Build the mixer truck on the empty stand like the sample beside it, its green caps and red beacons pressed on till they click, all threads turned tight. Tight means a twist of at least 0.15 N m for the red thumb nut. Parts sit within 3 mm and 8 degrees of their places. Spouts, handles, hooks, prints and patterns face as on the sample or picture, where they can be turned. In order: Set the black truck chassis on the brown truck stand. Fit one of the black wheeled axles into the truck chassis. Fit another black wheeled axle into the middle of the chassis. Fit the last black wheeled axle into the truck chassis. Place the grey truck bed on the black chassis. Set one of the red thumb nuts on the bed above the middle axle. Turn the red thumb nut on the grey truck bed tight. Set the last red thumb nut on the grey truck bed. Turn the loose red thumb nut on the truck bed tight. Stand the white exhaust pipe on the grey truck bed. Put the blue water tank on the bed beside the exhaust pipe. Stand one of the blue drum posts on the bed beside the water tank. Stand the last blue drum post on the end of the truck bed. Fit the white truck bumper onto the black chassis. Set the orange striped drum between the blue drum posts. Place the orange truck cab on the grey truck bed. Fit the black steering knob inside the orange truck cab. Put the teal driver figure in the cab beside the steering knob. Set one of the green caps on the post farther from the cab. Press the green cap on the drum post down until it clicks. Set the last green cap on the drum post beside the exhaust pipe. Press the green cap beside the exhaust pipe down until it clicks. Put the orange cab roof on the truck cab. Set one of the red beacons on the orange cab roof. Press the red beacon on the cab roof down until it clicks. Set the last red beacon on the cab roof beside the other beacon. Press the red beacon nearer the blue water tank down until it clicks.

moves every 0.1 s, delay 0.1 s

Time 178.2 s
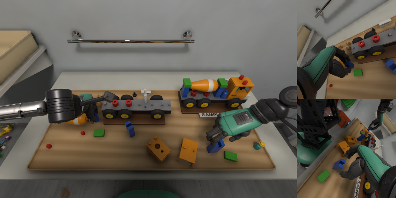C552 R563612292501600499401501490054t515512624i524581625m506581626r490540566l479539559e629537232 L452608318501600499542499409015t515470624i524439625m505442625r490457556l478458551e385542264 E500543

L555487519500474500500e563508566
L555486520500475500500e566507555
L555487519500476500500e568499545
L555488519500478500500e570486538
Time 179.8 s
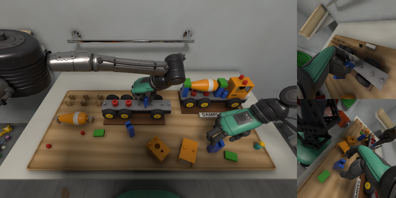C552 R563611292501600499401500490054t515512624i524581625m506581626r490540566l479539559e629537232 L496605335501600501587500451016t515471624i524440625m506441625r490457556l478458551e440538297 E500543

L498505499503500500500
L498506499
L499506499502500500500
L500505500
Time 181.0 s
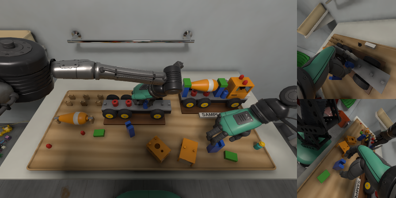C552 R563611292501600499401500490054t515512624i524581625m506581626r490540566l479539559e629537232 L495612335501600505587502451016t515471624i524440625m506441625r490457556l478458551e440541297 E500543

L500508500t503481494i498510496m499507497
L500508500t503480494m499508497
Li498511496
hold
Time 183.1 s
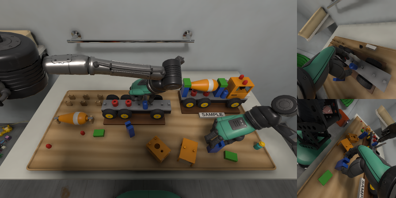C552 R563619291499600499400499493030t515525624i523570625m506570625r490540563l479539557e628537234 L492602334501600504583502444034t514478624i523429625m506429625r490459562l478460555e433536296 E500543

Rl501501498 L459480495499530500500r500500502e440476483
Rr500500497l501501498 L457489494499533501500m500498500r500500502l501500502e434481475
Rt502529490i498484496l500500498 L459492494499534501500t500501500e436487468
Rr500501497l500500498 L462494494499534501500r500500502l500500502e440492462
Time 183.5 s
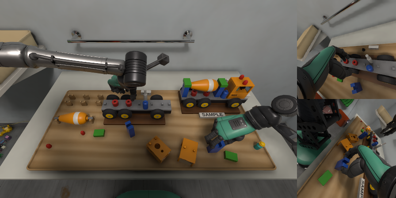C552 R563619291499600499400499493030t515525624i524570625m507570625r490540560l479541554e629537234 L476595332501600503551502414037t515479624i524427625m506427625r490459565l479460558e408528287 E500543

L463494494499534500500e443496455
Rt503529490i498485496r500501498l500501498 L464495495499534500500
L464495495499534501500
L464495495499534501500l501501501
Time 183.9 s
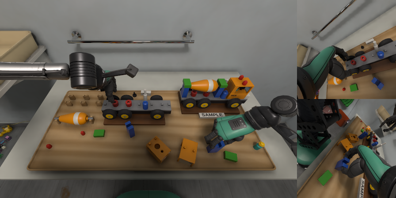C552 R563619292499600499400499493030t515525624i524570625m507570625r490541557l478541552e629537235 L461594329501600501506501400038t515479624i524427625m506427625r490459566l478460559e387528267 E500543

Rr499501499 L464495495499534501500
L464496495499535501500
L463495495500535501500
Rm499485495r500502499 L461495495500534501500
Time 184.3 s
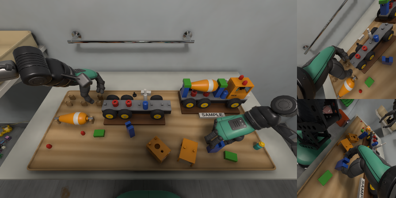C552 R563619292499600499400499493030t515525624i524570625m507570625r490542556l478541551e628537234 L449592327500600500464500407038t515479624i524427625m506427625r490459566l479461560e378530252 E500543

L459494495500534501500
L459494495500532500500
L462494495500529500500
L469495496500522500500
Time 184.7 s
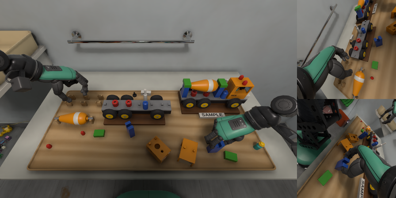C552 R563619292499600499400499493030t515525624i524570625m506570625r490543556l478541551e629537234 L430590325500600501425500434038t515479624i524427625m506427625r490459566l479461560e373533237 E500543

L478496497500515500500
L488498498500508500500
hold
hold
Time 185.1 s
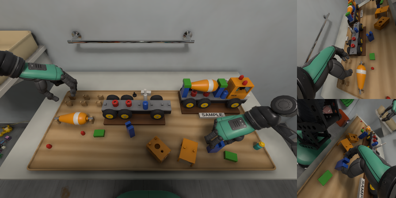C552 R563619292499600499400499493030t515525624i524570625m506570625r490543556l478541551e628537234 L424589324500600501416501445038t515479624i524427625m506427625r490459566l479461560e373533235 E500543

hold
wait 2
L501501500
hold
hold
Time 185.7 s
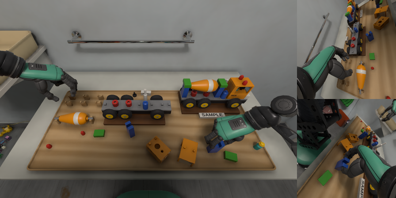C552 R563619292499600499400499493030t515525624i524570625m506570625r490543556l478541551e628537234 L424589324500600501416500445038t515479624i524427625m506427625r490459566l479461560e373533236 E500543

hold
R500490500
R500478500
R499463501
R499452501500501500500
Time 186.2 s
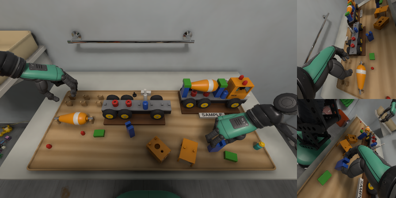C552 R563615292500600499400499492030t515525624i524570625m506570625r490543556l478541551e629537233 L424589324500600501416500445038t515479624i524427625m506427625r490459566l479461560e373533236 E500543

R499444501500504500500
R500442500500508500500
R500442500500512501500
R498442501500516501500e499502484
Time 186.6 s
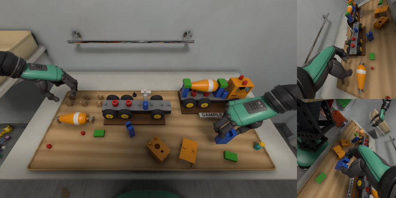C552 R563592292500600500400500500030t515525624i524570625m506570625r490543556l478541551e629535224 L424589324500600501416500445038t515479624i524427625m506427625r490459566l479461560e373533236 E500543

R493443504499519501500e499501493
R485446509499520500500e500499505
R474455517500521500500
R463467523500523500500
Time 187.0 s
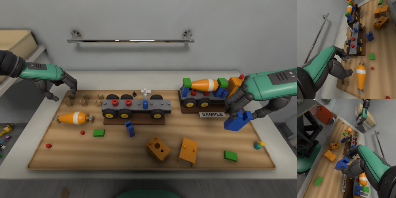C552 R559569294500600500403500526030t515525624i524570625m506570625r490543556l478541551e629534225 L424588324500600501416500445038t515479624i524427625m506427625r490459566l479461560e373533236 E500543

R455480528500524501500
R452491530500524501500
R451498531500525501500e487482555
R450500531500525501500e480479557
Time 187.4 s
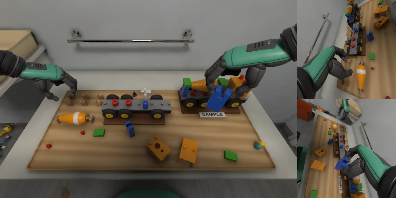C552 R542562305500600499417501556030t515525624i524570625m506570625r490543556l478541551e626528245 L424588324500600501416500445038t515479624i524427625m506427625r490459566l479461560e373533235 E500543

R450500530501525500500e474476557
R450501530501525500500
R450501531501526500500
R450501531500525500500
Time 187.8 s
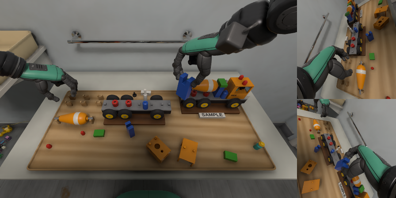C552 R525563316500600500438501578030t515525624i524570625m506570625r490543556l478541551e617521263 L424589324500600501416500445038t515479624i524427625m506427625r490459566l479461560e373533236 E500543

R451503531500524500500e445482549
R452506530501523500500e442484542
R454514529501522500500e441490536
R459525526501521500500
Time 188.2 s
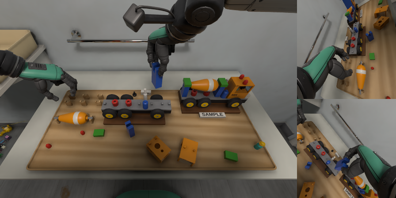C552 R505563328500600499467501594030t515525624i524570625m506570625r490543556l478541551e596513282 L424588324500600501416500445038t515479624i524427625m506427625r490459566l479461560e373533235 E500543

R470540520500519499500
R481550513500517499500
R491551506501512500500
R498546502501507500500e488517507
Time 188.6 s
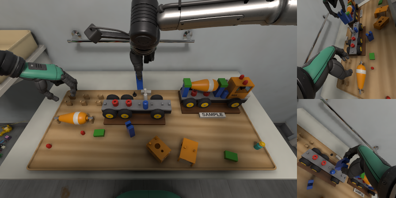C552 R491579336500600499495501600030t515525624i524570625m506570625r490543556l478541551e574519294 L425589324500600501416500445038t515479624i524427625m506427625r490459566l479461560e373533235 E500543

R501535500
R501524500
R500513500 L500500499
hold
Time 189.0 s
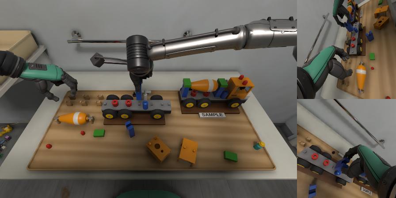C552 R491592337500600500499500600030t515525624i524570625m506570625r490543556l478541551e572524295 L424589324500600501416500445038t515479624i524427625m506427625r490459566l479461560e373533236 E500543

hold
Rt504529490
hold
hold
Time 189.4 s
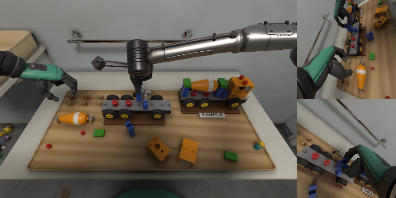C552 R491593337500600500499500600030t515525624i524570625m506570625r490543556l478541551e572524295 L424589324500600501416500445038t515479624i524427625m506427625r490459566l479461560e373533236 E500543

hold
R500502499
R500504498500501500500
R499506497
R499505498500501501500
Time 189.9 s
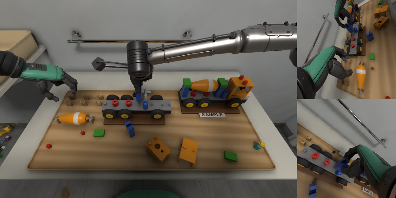C552 R491594337500600500500500600030t515525624i524570625m506570625r490543556l478541551e572524295 L424589324500600501416500445038t515479624i524427625m506427625r490459566l479461560e373533235 E500543

R499506499
R500506500
R500506500
R500505500
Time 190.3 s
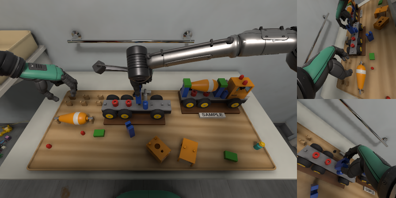C552 R490596336499600500500500600030t515525624i524570625m506570625r490543556l478541551e572526295 L424589324500600501416500445038t515479624i524427625m506427625r490459566l479461560e373533235 E500543

R500505500
R500506500
R500506500
R500506499
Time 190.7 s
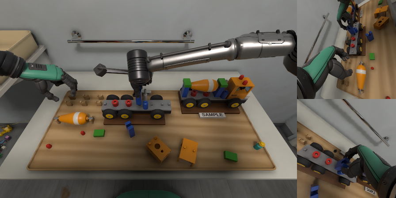C552 R490599336499600500500500600030t515525624i524570625m506570625r490543556l478541551e571527296 L424589324500600501416500445038t515479624i524427625m506427625r490459566l479461560e373533236 E500543

R500506499
R500506499
R500506500
R500506500
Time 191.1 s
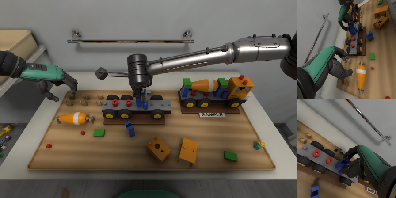C552 R490601336499600500501500600030t515525624i524570625m506570625r490543556l478541551e571529296 L424589324500600501416500445038t515479624i524427625m506427625r490459566l479461560e373533235 E500543

R500506500
R501507499e496501501
R501508499
R501509499
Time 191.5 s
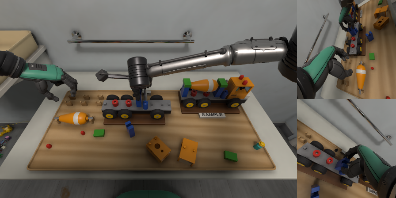C552 R490603337499600501500499600030t515525624i524570625m506570625r490543556l478541551e571529296 L424589324500600501416500445038t515479624i524427625m506427625r490459566l479461560e373533236 E500543

R501508500
hold
R500500500500500500500
hold
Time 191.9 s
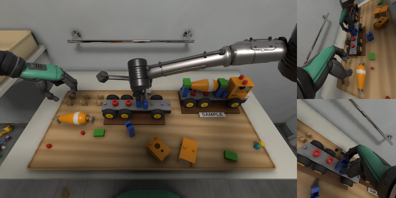C552 R490603337499600501500499600030t515525624i524570625m506570625r490543556l478541551e570529296 L424588324500600501416500445038t515479624i524427625m506427625r490459566l479461560e373533236 E500543

hold
hold
hold
hold
Rt502521494i499489497m499490497
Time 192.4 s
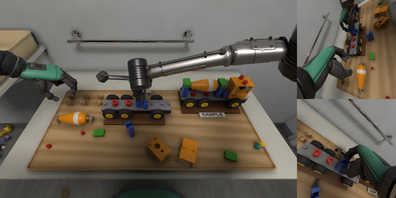C552 R490603336499600501500499600030t515525624i524570625m506570625r490543556l478541551e571529296 L424588324500600501416500445038t515479624i524427625m506427625r490459566l479461560e373533236 E500543

R501500499499500499500t500506499i500497499m500497499
Rt500499500i500501500m500501500
Rt500499500i500501500m500501500
Rt500498500i500502500m500501500
Rt500498500i500502500m500502500
Rt500493500i500506500m500506500r500499502l500499502
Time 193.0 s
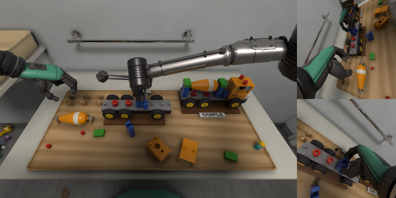C552 R490603336500600500500500600035t515522624i524573625m506572626r490543556l478541551e570529296 L424589324500600501416500445038t515479624i524427625m506427625r490459566l479461560e373533235 E500543

Rt500493500i500506500m500508500r500498504
Ri500504500m500505500r500496505l500498505
Rm500501500r500499506
Rr500500504
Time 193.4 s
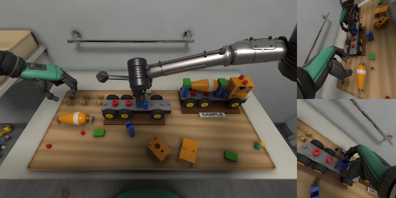C552 R490603336500600500500500600048t515516624i524578625m506579626r490540560l478540555e570529296 L424588324500600501416500445038t515479624i524427625m506427625r490459566l479461560e373533235 E500543

Rr500501503l501500502
Rr500500502l501500502 L502501499t500501500i500499500m500499500
Rr500500502 L510503497
Rl500500502 L521506495
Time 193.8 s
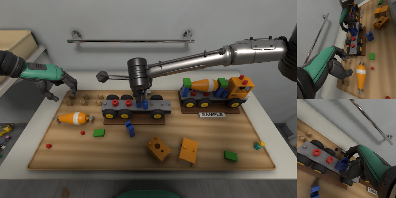C552 R490603336500600500500500600048t515515624i524578625m506578626r490541564l479539557e571529296 L425589324500600501416500445038t515480624i524427625m506426625r490459566l479461560e373533235 E500543

R500500500r500500501 L535511492
R500498500 L545514489
R500489500 L551516487500501500500
R503479499500499500500 L552517487
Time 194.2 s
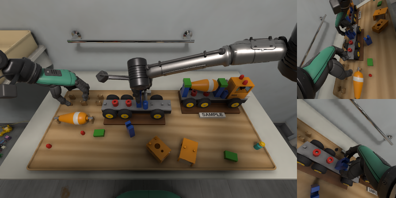C552 R490603336500600500500500600048t515515624i524578625m506578626r490541565l478539559e570529296 L437593321499600501416500445039t515480624i524426625m506426625r490459566l479461560e374533239 E500543

R516472495500495500500 L553517487
R531473491500489500500t500498500i500502500m500502500 L554517487500501500500e512496534
R546482487500483500500 L554517486e516495538
R554492485499479500500e564493467 L552518487
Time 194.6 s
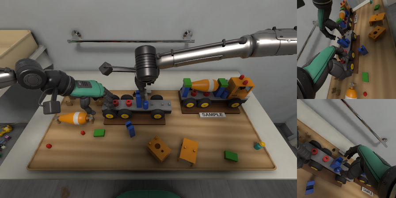C552 R499593334500600500490500600050t515514624i524579625m506579626r490541566l478539559e586523291 L461601316499600500415499447039t515480624i524426625m506426625r490459566l479461560e379532255 E500543

R558500483499477499500e565499459 L546521489
R558500483500475499500e562502451 L537520491
R557503482499474499500e558507445 L522521494499500499500
R557501483499474499500e548509443 L510517497
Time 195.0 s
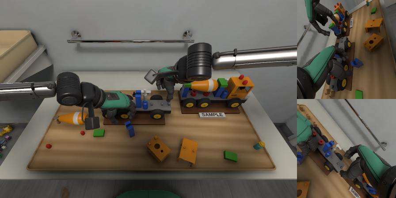C552 R521592327501600500458500591052t515513624i524580625m506580626r490541566l478539559e611524272 L478609312499600500415499447039t515480624i524426625m506426625r490459566l479461560e386534267 E500543

R558500484499476499500e541509441 L502509500
R557502483500477499500 L500504499
R552502485500480500500
R546501487500484499500
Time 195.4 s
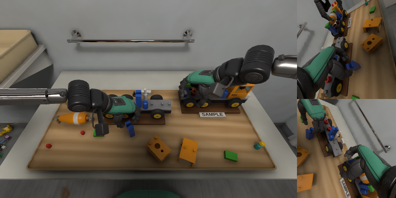C552 R541592321501600500434501575052t515513624i524580625m506580626r490541566l478539559e623527254 L480613311499600499415499447039t515480624i524426625m506426625r490459566l479461560e387535268 E500543

R535501490499489499500
R524501493499493499500 L499500500
R512501496
hold
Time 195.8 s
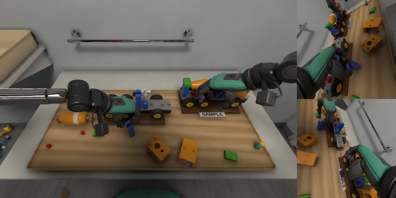C552 R556593316501600500421501562052t515513624i524580625m506580626r490541566l478539559e628532239 L480612311499600500415499447039t515480624i524426625m506426625r490459566l479461560e387535268 E500543

hold
L500501500
L500508501501500500500
L501515501
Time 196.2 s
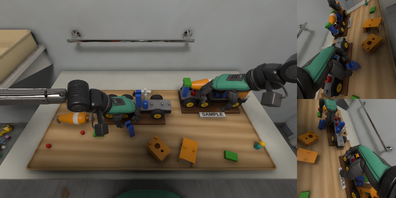C552 R556593316502600500421502561052t515513624i524580625m506580626r490541566l478539559e628532239 L480613311499600500415499447039t515480624i524426625m506426625r490459566l479461560e387536268 E500543

L501521501
L500521501t500498500i500502500m500503500
L500518500500499499500t500496500i500504500m500505500
L500512499t500496500i500504500
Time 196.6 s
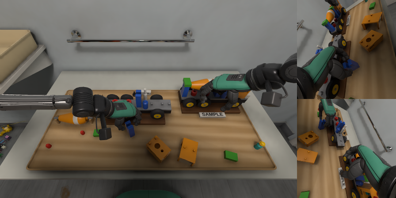C552 R556593316502600500421502562052t515513624i524580625m506580626r490541566l478539559e628532239 L480621312499600500415499447038t515479624i524427625m506427625r490459566l479461560e388540269 E500543

L500506500t500496500i500504500m500505500
Lt500497500i500504500m500505500
Lt500497500i500504500m500505500
Lt500497500i500504500m500505500
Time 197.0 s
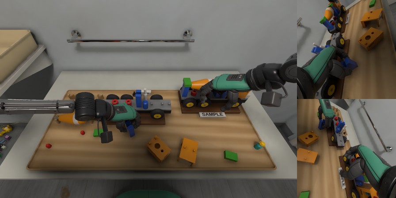C552 R556593316502600500421502562052t515513624i524580625m506580626r490541566l478539559e628532239 L480623312500600500416500446027t515475624i524432625m506433625r490459566l479461560e388541270 E500543

Lt500497500i500504500m500505500
Lt500496500i500504500m500505500
Li500504500m500505500
Lt500501500i500504500m500499500
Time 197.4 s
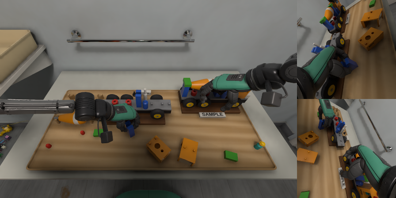C552 R556593316502600500421502562052t515513624i524580625m506580626r490541566l478539559e628532239 L480623312500600500416500446020t515473624i524436625m506438625r490459566l479461560e388541270 E500543

Lt500499500i500501500m500501499
Lt501487496i499504498m499506497r500500499l500499499
Lt502474492i498509497m499512495r500500497l500500497
Lt503468488i498514495m499515493
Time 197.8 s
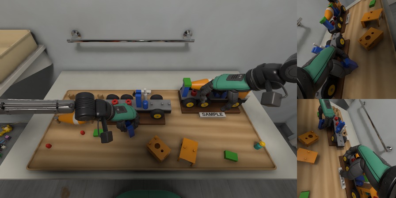C552 R556593316502600500421502562052t515513624i524580625m506580626r490541566l478539559e628532239 L480623312500600500416500446018t516472624i524438625m506439625r490459566l479461559e388541270 E500543

Lr500500497l501500497
L500495499i498515494m499516492r500500497l501499497
L500486499m499516493
L499472501500502500500r500500497l500500498
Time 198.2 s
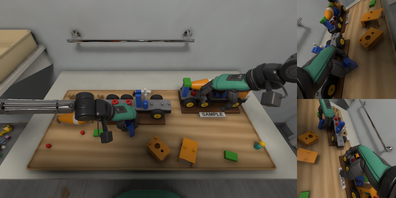C552 R556593316502600500421502562052t515513624i524580625m506580626r490541566l478539559e628532239 L480622312500600500416500446016t516470624i524438625m505440625r490459562l479460555e388540269 E500543

L496460504500505501500r499500497l500500498
L489455510500510501500
L480458519500515501500t502470488i498514495r500499497l500499498
L470466528500518500500
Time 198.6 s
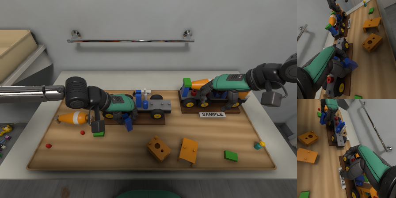C552 R556593316502600500421502562052t515513624i524580625m506580626r490541566l478539559e628532239 L477607314499600501411500454016t516470624i524439625m505440625r490460559l479460553e385532265 E500543

L464476534499520500500
L462485537499520500500
L461491538499520500500r499499499l500499499
L463497535500518500500
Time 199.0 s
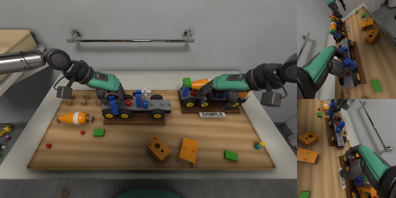C552 R556593316502600500421502562052t515513624i524580625m506580626r490541566l478539559e628532239 L462598328499600501402499479016t516470624i524439625m505440625r490459557l479459552e385532265 E500543

L468504531500515500500e511504514
L477510522500510500500
L488515512500506500500
L495514503
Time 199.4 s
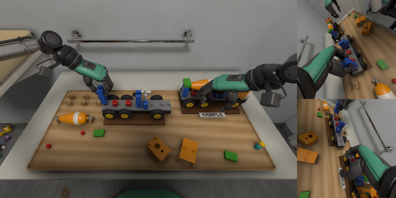C552 R556594316502600500421502562052t515513624i524580625m506580626r490541566l478539559e628532239 L451600339500600500400500497016t516470624i524439625m505440625r490458556l478458551e389535270 E500543

L499507500
L500501500
hold
hold
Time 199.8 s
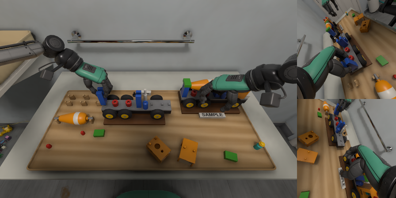C552 R556593316502600500421502561052t515513624i524580625m506580626r490541566l478539559e628532239 L450603339499600500400499499016t516470624i524439625m505440625r490458556l478458551e389536271 E500543

L500501500500501500500
L500503499501503500500
L500505499501504499500
L500506499501505499500
L500506500
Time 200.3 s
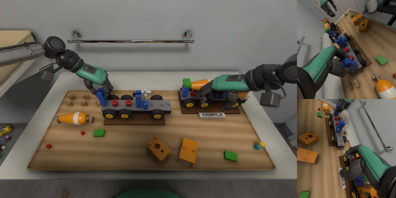C552 R556593316502600500421502562052t515513624i524580625m506580626r490541566l478539559e628532239 L450604339500600501400500502016t516470624i524439625m505440625r490458556l478458551e389537271 E500543

L500505500t501470488r500499499
L500506500
L500507499
L500508499
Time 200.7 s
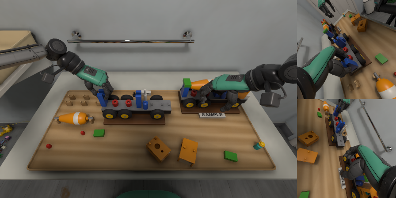C552 R556593317502600500421502562052t515513624i524580625m506580626r490541566l478539559e628532240 L450607339500600502400500505016t515470624i524439625m505440625r490457556l478458551e390538272 E500543

L500509499
L499509500
L499508500
L500500500
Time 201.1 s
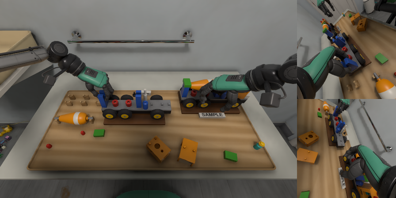C552 R556594317502600500421502562052t515513624i524580625m506580626r490541566l478539559e628532240 L450608339500600502400500505016t515470624i524439625m505440625r490457556l478458551e390539272 E500543

hold
hold
hold
hold
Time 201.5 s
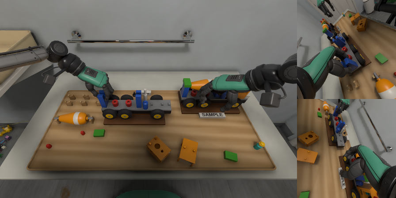C552 R556593316502600500421502561052t515513624i524580625m506580626r490541566l478539559e628532239 L450608339500600502400500505016t515470624i524439625m505440625r490457556l478458551e390539272 E500543

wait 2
Rt500498501i499504501m500497498
Rt500491501i497512501m499482490
Rt500482501i494519500m499468472
Rt500478499i493520498m500469456
